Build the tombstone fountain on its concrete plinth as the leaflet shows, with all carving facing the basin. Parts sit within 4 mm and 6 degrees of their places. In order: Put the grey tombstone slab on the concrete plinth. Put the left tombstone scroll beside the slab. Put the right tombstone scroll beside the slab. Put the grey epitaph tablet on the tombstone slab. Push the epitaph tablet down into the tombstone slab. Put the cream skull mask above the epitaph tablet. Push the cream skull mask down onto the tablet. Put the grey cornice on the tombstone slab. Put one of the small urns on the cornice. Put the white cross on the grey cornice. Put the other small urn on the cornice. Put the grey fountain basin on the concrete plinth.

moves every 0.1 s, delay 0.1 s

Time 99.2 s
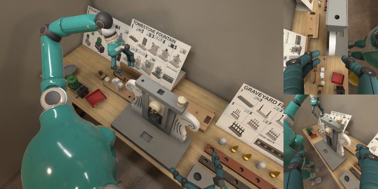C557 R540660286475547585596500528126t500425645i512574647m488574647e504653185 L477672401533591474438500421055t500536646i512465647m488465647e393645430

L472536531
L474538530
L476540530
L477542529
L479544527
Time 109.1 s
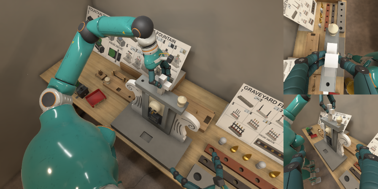C557 R540659286475547585596500528126t500425645i512574647m488574647e504653185 L518650364534591475441500420023t500521646i512481647m488480647e443632415

L499494500t500511500i500488500m500489500
L498487501t500518500i500480500m500481500
L496477503
L493470506
L487470516500498501500t500504500e490486495
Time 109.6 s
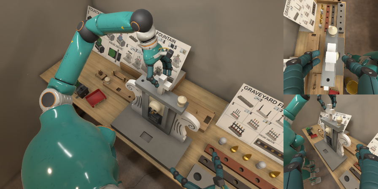C557 R540659286475547585596500528126t500425645i512574647m488574647e504653185 L516643365534591475441500420059t500539646i512463647m488463647e443629414

L480476528499496503500
L474489538497492505500
L471503544496489507500
L470514544496486509500
L471520541496485510500
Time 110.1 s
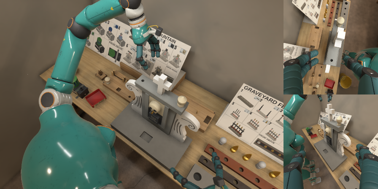C557 R540660286475547585596500528126t500425645i512574647m488574647e504653185 L504637383530592475452492413064t500541646i512460647m488460647e433628417

L472526538496485510500
L472529536496485510500e469512513
L472532534497484511500
L473533532497484510500
L473535531498484510500
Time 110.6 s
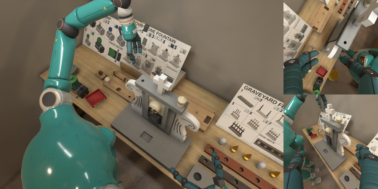C557 R540659286475547585596500528126t500425645i512574647m488574647e504653185 L489652403519595476482480404064t500541646i512460647m488460647e417635426

L473537530498484510500
L473538528498484510500
L473538527499484510500
L473539527499484510500
L473539526499484510500
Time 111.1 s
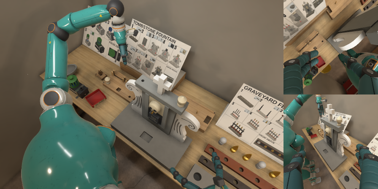C557 R540659286475547585596500528126t500425645i512574647m488574647e504653185 L475672418509597477515476404064t500541646i512460647m488460647e402643430

L473540525500484510500
L473540524500485509500
L473541523501484509500e480505497
L472541522501484510500
L472541521501484509500
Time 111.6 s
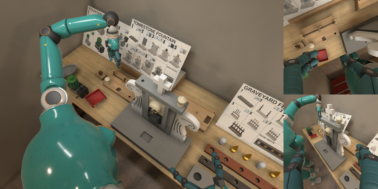C557 R540659286475547585596500528126t500425645i512574647m488574647e504653185 L461694432498598478547481414064t500541646i512460647m488460647e390648430

L473543521501484509500
L473543520502484510500
L475544518503484509500
L477545514503486508500
L479545510502489507500
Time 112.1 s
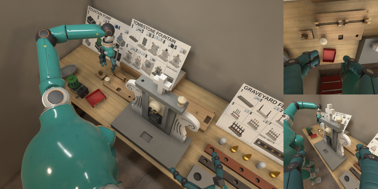C557 R540659286475547585596500528126t500425645i512574647m488574647e504653185 L447717443488597479573494432064t500541646i512460647m488460647e384653430

L485542506502493504500
L491536502501497502500
L495527499
L498518499
L500509499
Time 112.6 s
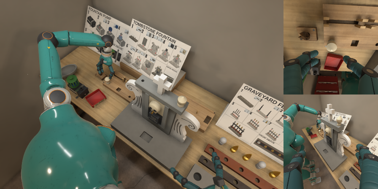C557 R540659286475547585596500528126t500425645i512574647m488574647e504653185 L441736445484597479579499438064t500541646i512460647m488460647e384657431

L500503499
hold
hold
L502506502501499500500t500496500i500504500m500504500
L504513504t500495500i500505500m500505500
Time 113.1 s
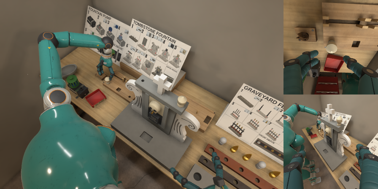C557 R540659286475547585596500528126t500425645i512574647m488574647e504653185 L441738445485597479579499438064t500541646i512460647m488460647e384657431

L504519503t500495500i500505500m500505500
L502521502501500499500t500495500i500505500m500505500e507503503
L500519500t500495500i500505500m500505500
L499513499t500495500i500505500m500505500
L499508499t500495500i500505500m500505500
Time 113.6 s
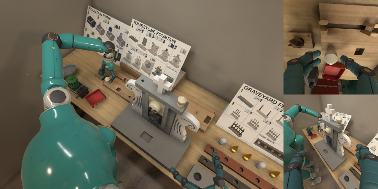C557 R540659286475547585596500528126t500425645i512574647m488574647e504653185 L442748446486597481579499439049t500533646i512468647m488468647e387660432

Lt500494500i500506500m500505500
Lt500494500i500506500m500505500
Lt500494500i500506500m500505500
Lt500494500i500506500m500505500
Lt500494500i500506500m500505500
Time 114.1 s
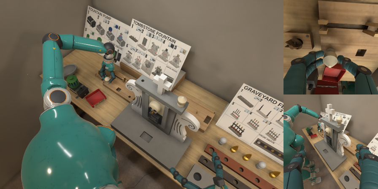C557 R540659286475547585596500528126t500425645i512574647m488574647e504653185 L442749445486597481579499439033t500525646i512476647m488475647e388660432

Lt500499500i500501500m500505500
Lt500496499i500503499m500502500
L500499500t500493497i500505498m500504498
L500493500t500489496i500508498m500506498
L501486500i500507498
